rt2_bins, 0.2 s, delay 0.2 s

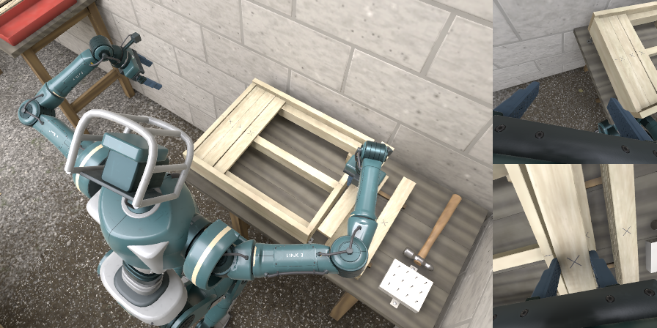R 516 -391 178, 2 1 -100, -3 -100 -1, 46. L 420 390 302, 51 -28 -81, -49 -87 -1, 110. Base. Camera -117 -489 1287, 38 34 -86, 60 -79 -5

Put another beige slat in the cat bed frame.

0 128 164 127 131 126 129 170 128 128 128 128 128 128 0 128 128 128
